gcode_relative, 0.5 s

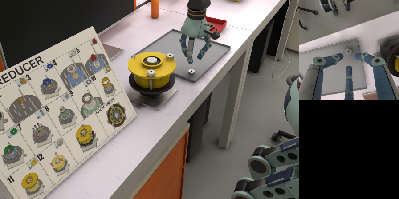R 397 0 81, 0 0 -100, 74 67 0, 35, tips 0 -25 147, 22 13 147, -22 12 147. Base. Camera -3 918 657, 42 -67 -61, -85 -53 0

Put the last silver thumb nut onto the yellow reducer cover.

G91 G1 X-0.2 Y-3.0 Z-17.2 A0.0 B0.2 C2.1 S34.7
